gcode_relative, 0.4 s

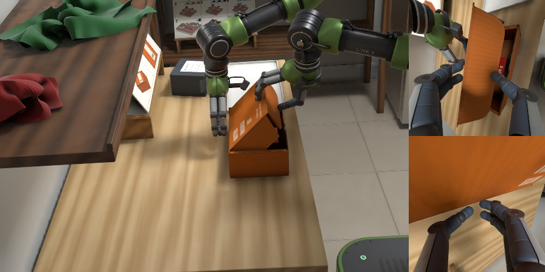R 580 2 61, 1 50 -87, 1 87 50, 11, tips 0 -15 145, 12 13 147, -12 13 147. L 444 35 159, 60 -32 -74, -79 -5 -62, 50, tips 0 34 146, 12 -33 146, -12 -33 146. Base. Camera 525 1422 912, 6 -85 -52, -100 -2 -8

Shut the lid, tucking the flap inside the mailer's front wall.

T1 G91 G1 X0.4 Y-0.3 Z-0.3 A0.0 B0.0 C0.0 S11.1
T2 G91 G1 X3.7 Y0.1 Z-10.8 A0.0 B2.7 C0.1 S50.1
